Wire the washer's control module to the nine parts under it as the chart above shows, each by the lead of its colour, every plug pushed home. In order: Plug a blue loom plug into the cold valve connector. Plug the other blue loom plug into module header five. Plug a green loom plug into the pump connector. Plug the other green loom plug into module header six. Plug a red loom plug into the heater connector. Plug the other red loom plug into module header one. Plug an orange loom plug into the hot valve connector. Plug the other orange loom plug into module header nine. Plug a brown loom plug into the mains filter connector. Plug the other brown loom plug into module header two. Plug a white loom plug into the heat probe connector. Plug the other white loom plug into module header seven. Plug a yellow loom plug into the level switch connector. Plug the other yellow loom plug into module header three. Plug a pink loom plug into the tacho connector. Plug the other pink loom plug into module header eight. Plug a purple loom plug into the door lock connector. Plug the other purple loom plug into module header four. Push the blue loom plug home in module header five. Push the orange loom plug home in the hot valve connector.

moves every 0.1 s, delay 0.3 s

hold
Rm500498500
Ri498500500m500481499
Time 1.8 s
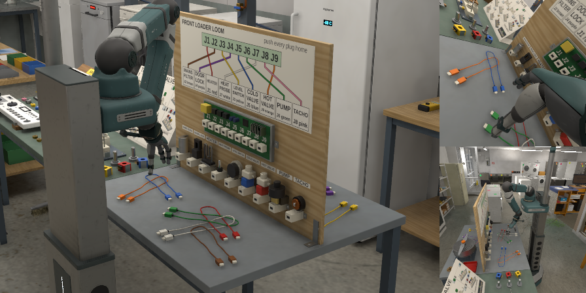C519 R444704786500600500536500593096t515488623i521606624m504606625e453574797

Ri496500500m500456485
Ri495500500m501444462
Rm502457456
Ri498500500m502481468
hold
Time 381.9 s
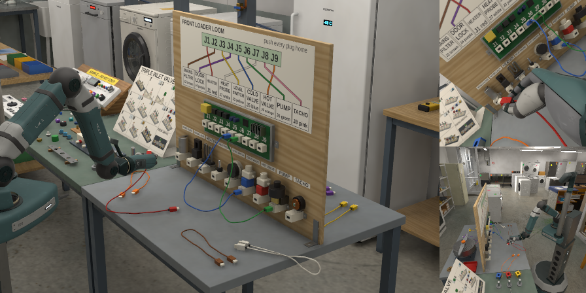C519 R432709827503517598600506495006t516531624i516560626m506545562e380621748

B499500435
B499500442
B500500455
B500500469
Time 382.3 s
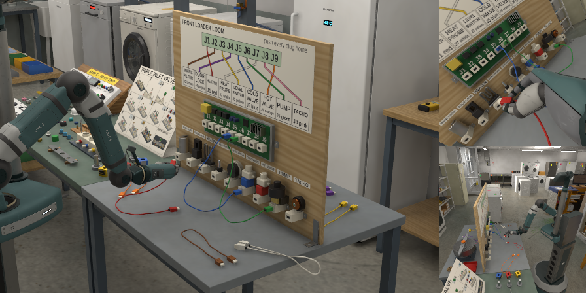C519 R458710799526517595596506473006t516531624i516560626m506545562e388621735

R499500500 B500500485
R499500501 B497500494
R499499501 B490500494
B481500487
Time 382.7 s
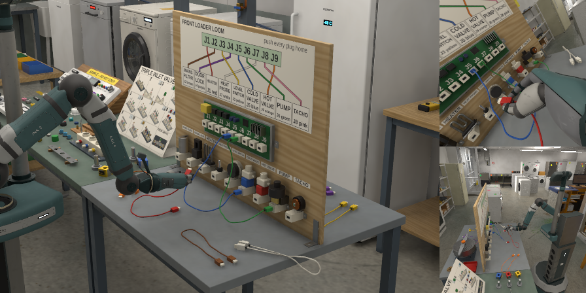C519 R470710778539517590591506459006t516531624i516560626m506545562e392621725

B472501480
B463501474
R500500500 B456501469
B450502465
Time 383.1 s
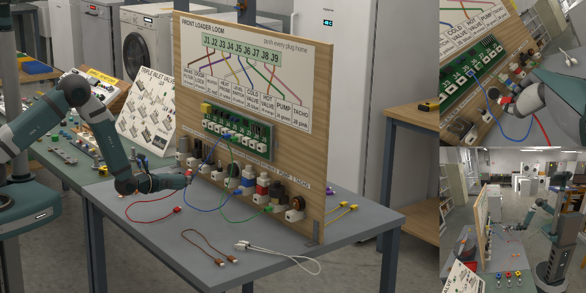C519 R470710778541517590590507458006t516531624i516560626m506545562e389621726

R500500499 B444502459
B438502457
B434503454
B432503451
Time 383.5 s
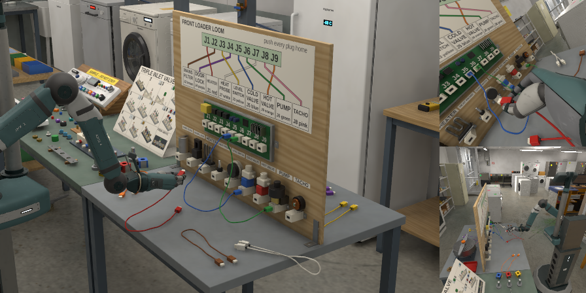C519 R463710777549517585586506449006t516531624i516560626m506545562e379621733

B431503451
B431503451
B432503452
B434503453
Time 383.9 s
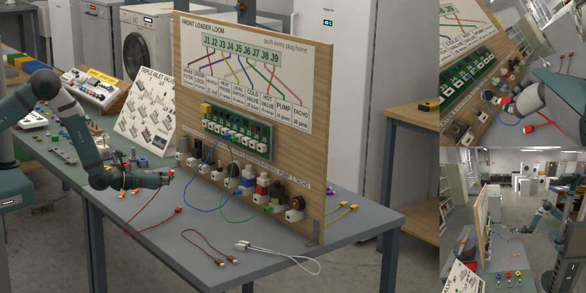C519 R452710777561517577578506437006t516531624i516560626m506545562e363621745

B437503455
B442503459
B447502464
B453502468
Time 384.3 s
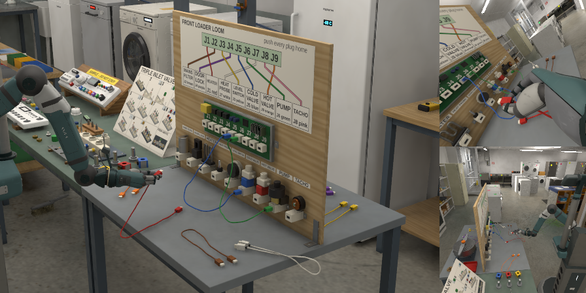C519 R443710778570517569569506428006t516531624i516560626m506545562e349621760

B460501473
B469501478
R500500500 B478501484
R501500500 B486501490
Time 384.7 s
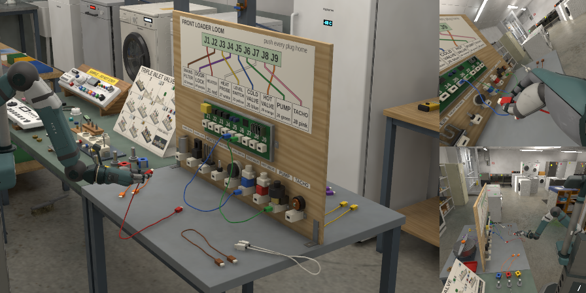C519 R433710781579517559558506419006t516531624i516560626m506545562e339621774

B493501496
R500500500 B492501495
B482501489
B469501482
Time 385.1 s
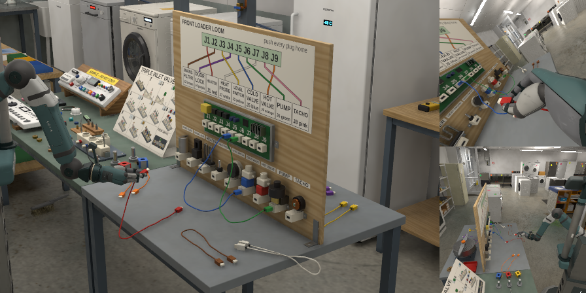C519 R430710782582517555554506416006t516531624i516560626m506545562e335621780

B458501478
B449502472
R500500499 B442502467
B437502466
